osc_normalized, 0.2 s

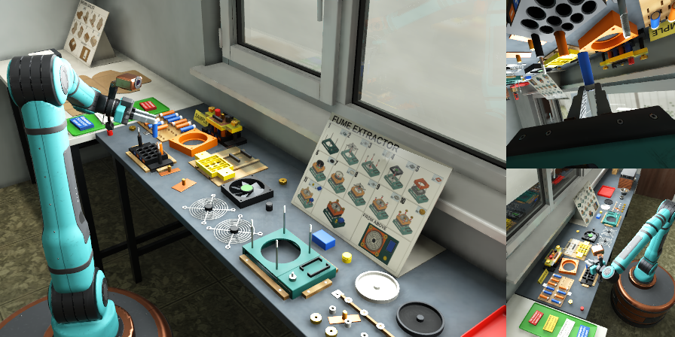R 375 504 145, 90 -26 -36, 28 96 0, 17. Base. Camera 180 -1197 894, 27 83 -49, 95 -32 -2

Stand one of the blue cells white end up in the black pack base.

[-0.008, -0.027, 0.001, -0.011, -0.051, -0.021, 1.00, 0.000, 0.000, 0.000]
